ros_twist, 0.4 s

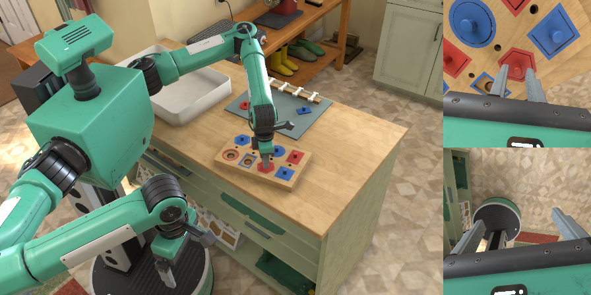R 524 -335 1133, 0 0 -100, 0 -100 0, 110. L 518 237 883, 0 0 -100, 46 -89 0, 28. Base. Camera 850 -691 1882, -35 65 -68, 92 39 -10

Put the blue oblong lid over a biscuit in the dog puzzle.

right_twist: {linear: {x: 0.000, y: -0.001, z: 0.000}, angular: {x: 0.00, y: 0.00, z: 0.00}}
right_gripper: {position: 0.110}
left_twist: {linear: {x: 0.017, y: 0.158, z: 0.073}, angular: {x: 0.00, y: 0.00, z: 0.00}}
left_gripper: {position: 0.028}
cmd_vel: {linear: {x: 0.000, y: 0.000}, angular: {z: 0.000}}
